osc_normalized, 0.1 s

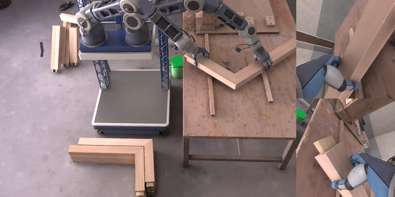R 355 497 862, 17 18 -97, -74 67 0, 56, tips 13 5 105, 17 73 105, 3 74 105, -11 74 102. L 384 826 860, -18 21 -96, -78 -63 1, 56, tips 13 -7 105, 17 -75 105, 3 -76 105, -10 -76 102. Camera 1668 393 2042, -65 -11 -75, -7 99 -8

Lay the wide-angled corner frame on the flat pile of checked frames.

[0.002, -0.001, 0.043, 0.000, 0.000, 0.000, -0.01, 0.000, 0.000, 0.000, 0.000, 0.000, 0.000, 0.000, 0.000, 0.000, 0.000, 0.000, 0.000, 0.000, -0.001, 0.048, 0.000, 0.000, 0.000, -0.01, 0.000, 0.000, 0.000, 0.000, 0.000, 0.000, 0.000, 0.000, 0.000, 0.000, 0.000, 0.000]
